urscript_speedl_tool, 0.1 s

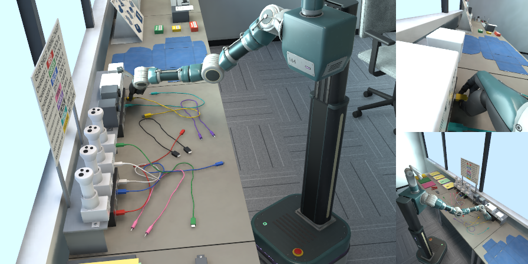R -383 1130 1951, -46 89 5, 11 0 99, 1, tips 7 37 122, 16 60 125, 6 45 63, -10 43 56, -22 42 51. Base. Camera 1168, -3 57 82, 100 5 0

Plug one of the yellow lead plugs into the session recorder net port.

speedl(in_tool([-0.016, 0.007, -0.001, 0.13, 0.01, -0.19]), a=5)
rq_move(255)
set_thumb([0.000, 0.000, 0.000])
set_index([0.000, 0.000, 0.000])
set_middle([0.000, 0.000, 0.000])
set_ring([0.000, 0.000, 0.000])
set_little([0.000, 0.000, 0.000])
set_base([0.000, 0.000, 0.00])
